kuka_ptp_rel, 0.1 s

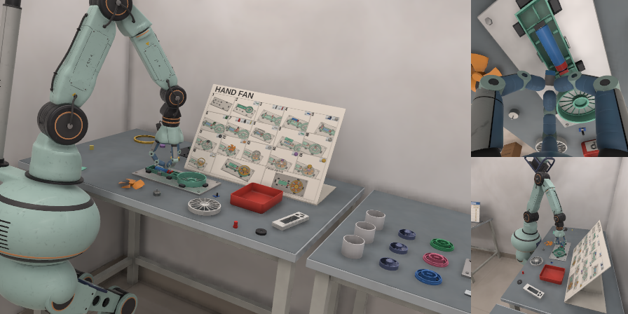R joints 26 8 131 12 32 23, 291 -146 49, 0 3 -100, 52 -86 -3, 11, tips 0 -15 133, 12 8 133, -10 6 130. Torso joints 168. Base. Camera -1092 -1137 646, 84 44 -30, 49 -87 9

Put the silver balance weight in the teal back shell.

PTP_REL {A1 -1.57, A2 -0.07, A3 0.03, A4 -0.42, A5 -0.37, A6 -2.19}
GRIP(0.0)
